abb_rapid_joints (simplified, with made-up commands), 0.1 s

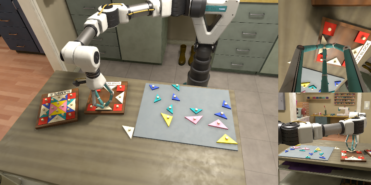R joints 102 60 -95 62 -88 93 8, 622 -479 41, 0 0 -100, -100 10 0, 7, tips 0 -10 198, 8 4 198, -9 5 198. Torso joints 287. Base. Camera 1143 -126 758, -65 -21 -73, -23 97 -7
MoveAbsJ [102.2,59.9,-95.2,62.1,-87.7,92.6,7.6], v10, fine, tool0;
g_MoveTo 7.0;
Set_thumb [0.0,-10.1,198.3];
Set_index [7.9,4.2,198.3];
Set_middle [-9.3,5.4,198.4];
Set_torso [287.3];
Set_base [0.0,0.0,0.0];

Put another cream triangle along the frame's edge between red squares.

MoveAbsJ [101.5,59.8,-95.3,61.9,-87.7,91.7,7.5], v50, fine, tool0;
g_MoveTo 0.0;
Set_thumb [0.0,-4.6,196.4];
Set_index [1.2,1.1,195.6];
Set_middle [-1.8,0.5,195.4];
